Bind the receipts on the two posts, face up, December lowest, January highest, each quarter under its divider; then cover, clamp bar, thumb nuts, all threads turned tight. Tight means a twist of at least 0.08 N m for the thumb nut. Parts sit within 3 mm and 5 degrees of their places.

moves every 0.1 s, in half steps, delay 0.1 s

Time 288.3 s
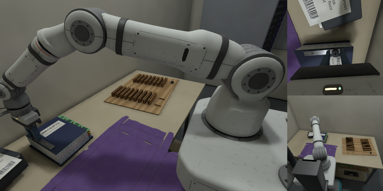C530 R390613361500600500407500537032e472510351

R501500498500386500500
R500498500502386501500
R500500500502388501500
R500498500500388500500
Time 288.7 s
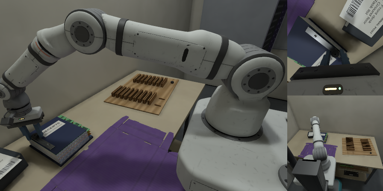C530 R390613361500600500409500458032e472510351

R503500500501404498500
R500500500500446500500
R500500500500482500500
R500498500
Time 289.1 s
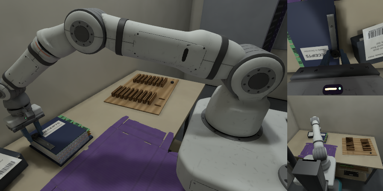C530 R390613361500600500451500413032e472510351

R500500500500500500489
hold
hold
hold
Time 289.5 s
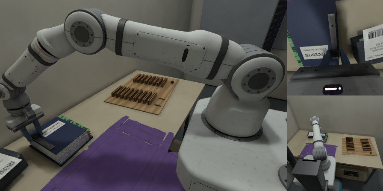C530 R390613361500600500453500412029e472510351

R501498498
hold
R501498498500518500495
R501498498500558500500
R501498498500594500500
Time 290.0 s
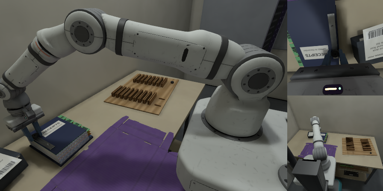C530 R390613361500600500449500414024e472510351

R501498498499610502500
R501498498499612502500
R501498498498612499500
R501498498498614499500
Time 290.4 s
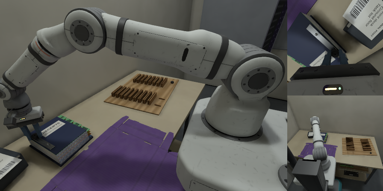C530 R390613361500600500405500470024e472509351

R501498498499614502500
R503498500499612502500
R503498500498612499500
R503498500498612499500
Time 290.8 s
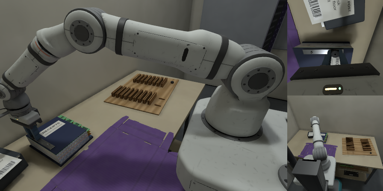C530 R390613361499600500412499548024e472509351

R503498500500614500500
R503498500498614499500
R503498500497612500500
R504498498499612502500
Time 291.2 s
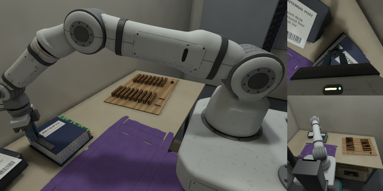C530 R390613361500600500474500597024e472510351

R504500498497612500500
R504500498498612499500
R504500498498614499500
R504498498497614500500
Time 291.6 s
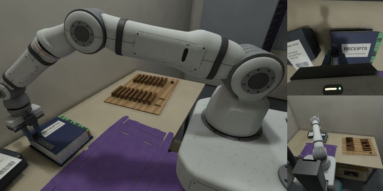C530 R390613362500600501551500586024e472510351

R503500497497612500500
R503500497497612500500
R503498497497612500500
R503498497499614502500
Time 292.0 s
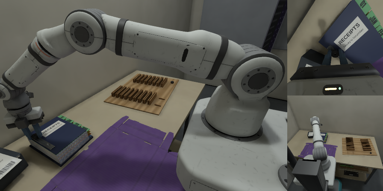C530 R390613362500600501598500522024e472510351

R501498496499614502500
R501498496499612502500
R500498497499612502500
R500498497499612502500
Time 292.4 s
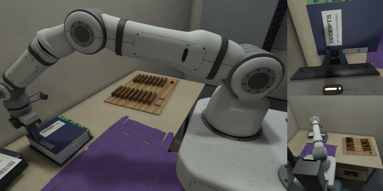C530 R390613362500600501583500444023e472510351

R500498497499612502500
R500498497499596502500
R498498499499556502500
hold
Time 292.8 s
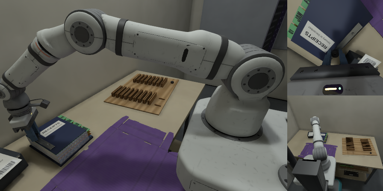C530 R391613362501600500521500402023e472510351

hold
R498498499500500503510
R498498499500500503509
hold
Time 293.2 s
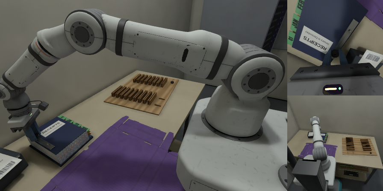C530 R391613362500600500513500401023e472510351

hold
hold
hold
R500498500500496500500
R500498500500464500500
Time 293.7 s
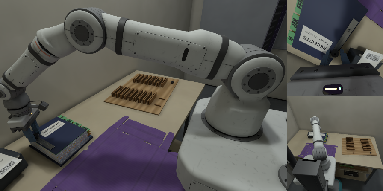C530 R390613361500600500513500401032e472509351

R501498498501420498500
R503500500501394498500
R500500500500388500500
R500500500500388500500
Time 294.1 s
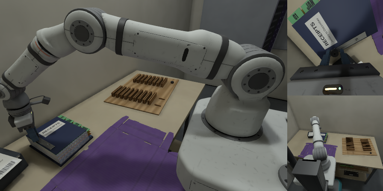C530 R390613361500600500564500424032e472509351

R500498500500388500500
R500500500501388498500
R500500500503386500500
R500500500500386500500
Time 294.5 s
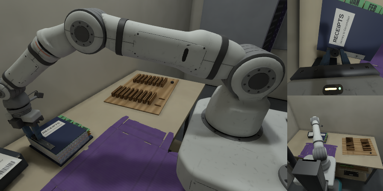C530 R390613361500600500600500493032e472510351

R501498498500388500500
R502498501500388500500
R500500500503388500500
R500500500501388498500
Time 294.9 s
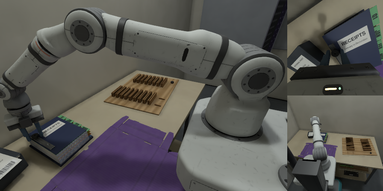C530 R390613361500600500574500568032e472509351

R501500498501386498500
R502498501500386500500
R500498500500388500500
R500498500500388500500
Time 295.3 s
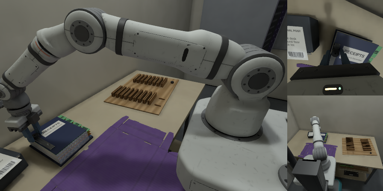C530 R390613361500600500502500600032e472509351

R500500500502388501500
R500500500502388501500
R500500500501386498500
R501500498501386498500
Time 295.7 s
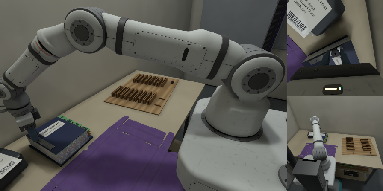C530 R390613361500600500429500571032e472509351

R500500500502388501500
R500498500502388501500
R500498500501388498500
R500500500501388498500
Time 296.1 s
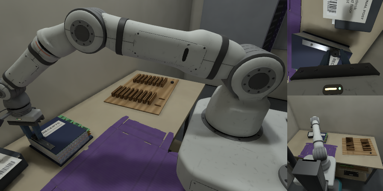C530 R390612361500600500400500497032e472509351

R500500500500386500500
R503500500500386500500
R502498501502390501500
R500500500502424501500
